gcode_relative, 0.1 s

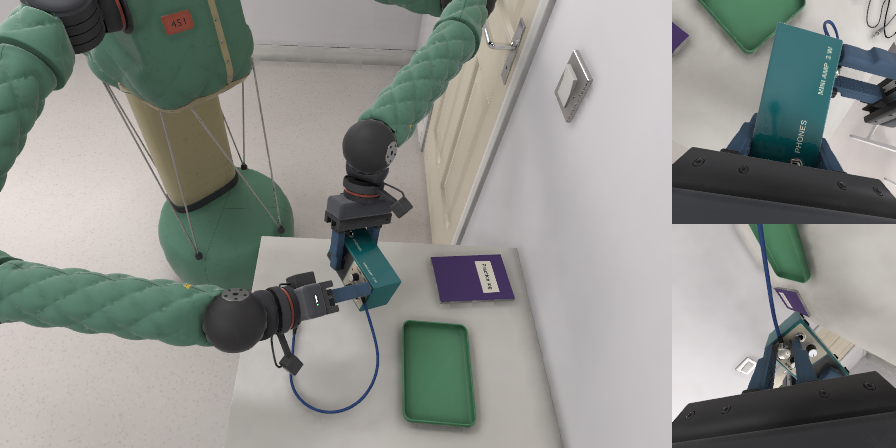R 882 -174 146, 26 91 -34, -54 -16 -83, 24. L 816 -121 111, 28 -40 -87, -25 -91 34, 60. Camera 1129 -456 808, -44 42 -79, 67 74 1

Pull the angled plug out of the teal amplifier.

T1 G91 G1 X0.0 Y0.0 Z0.0 A0.0 B0.0 C0.0 S0.0
T2 G91 G1 X0.0 Y0.0 Z0.0 A0.0 B0.0 C0.0 S49.7
